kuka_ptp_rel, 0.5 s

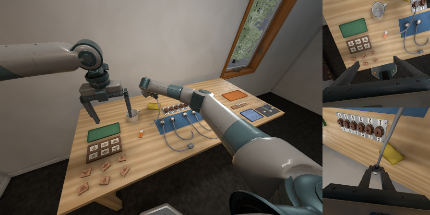R joints 75 16 -78 66 -148 83 41, 879 -181 948, 58 -34 -74, -2 90 -43, 30. L joints 108 29 -92 113 107 -90 84, 515 87 1118, 0 0 -100, 0 -100 0, 128. Torso joints 733. Camera 139 -23 1466, 72 -21 -66, -27 -96 0

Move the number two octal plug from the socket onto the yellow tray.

R: PTP_REL {A1 0.01, A2 -1.95, A3 -7.18, A4 -3.10, A5 -0.81, A6 -5.22, A7 26.48}
R: GRIP(0.0)
